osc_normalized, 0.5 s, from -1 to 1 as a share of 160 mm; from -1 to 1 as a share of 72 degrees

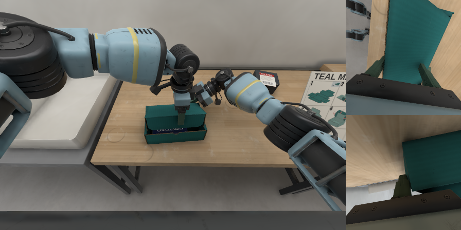R 637 -58 855, -14 80 -59, -99 -17 1, 0. L 529 -26 924, 0 1 -100, 100 7 0, 86. Base. Head 0 50. Camera 186 0 1317, 64 0 -77, 0 -100 0

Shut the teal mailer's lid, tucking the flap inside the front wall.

[-0.001, -0.003, 0.004, 0.000, 0.000, 0.000, 0.96, -0.069, -0.030, -0.120, 0.003, 0.002, 0.013, -0.72, 0.000, 0.000, 0.000, 0.000, 0.000]
